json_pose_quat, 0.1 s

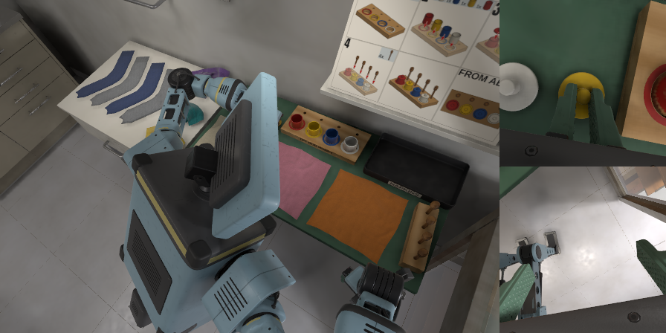R 299 -418 935, 0 0 -100, 0 -100 0, 110. L 543 269 827, 41 15 -90, 34 -94 0, 14. Base. Camera 108 -400 1813, 19 48 -85, 80 -58 -15
{"right": {"position": [0.299, -0.418, 0.935], "rotation": [0.000, -1.000, 0.000, 0.000], "gripper": 0.110}, "left": {"position": [0.543, 0.269, 0.827], "rotation": [0.041, -0.960, -0.169, -0.219], "gripper": 0.014}, "base": [0.000, 0.000, 0.000]}

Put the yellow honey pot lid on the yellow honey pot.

{"left": {"position": [0.542, 0.268, 0.836], "gripper": 0.010}}
